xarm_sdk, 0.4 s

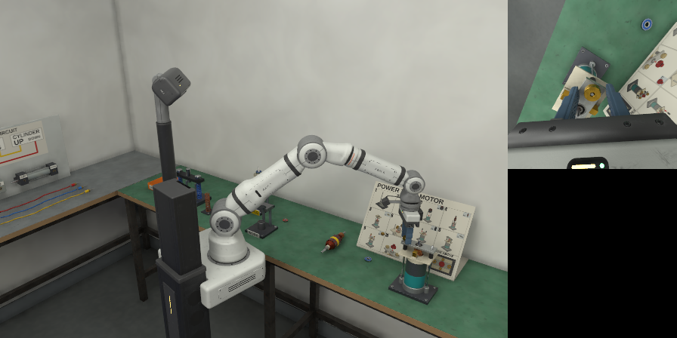R 544 -455 1014, 0 0 -100, 69 73 0, 43. Base. Camera -795 -1213 1899, 59 71 -38, 77 -64 -3
arm.set_servo_cartesian([543.8, -455.3, 1014.5, -179.9, 0.3, 136.7])
arm.set_gripper_position(329)
base.move(0.0, 0.0, 0.0)

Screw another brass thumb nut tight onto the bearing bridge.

arm.set_servo_cartesian([555.4, -428.9, 1045.2, -179.7, 0.4, 141.2])
base.move(-0.1, 0.0, 0.0)
